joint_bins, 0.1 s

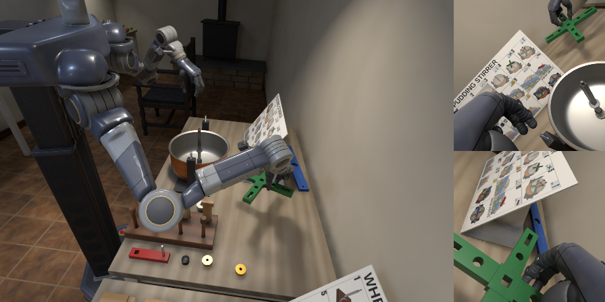R joints 52 57 -60 75 72 -76 -38, 567 -266 161, -1 1 -100, 69 72 0, 21, tips 14 29 124, 23 65 125, 3 65 125, -10 43 56, -22 42 51. L joints 69 65 -52 131 82 -99 14, 354 199 314, 0 0 -100, -82 57 0, 44, tips 15 -17 124, 24 -76 126, 6 -76 126, -10 -40 66, -21 -39 59. Torso joints 630. Base. Camera 247 -786 696, 23 78 -57, 97 -24 7

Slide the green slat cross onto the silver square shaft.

126 132 127 139 132 123 136 17 128 128 128 128 128 128 128 128 128 128 128 128 128 128 128 128 128 128 128 128 128 128 118 128 128 128 128 128 128 128 128 128 128 128 128 128 128 128 128 128 128 128
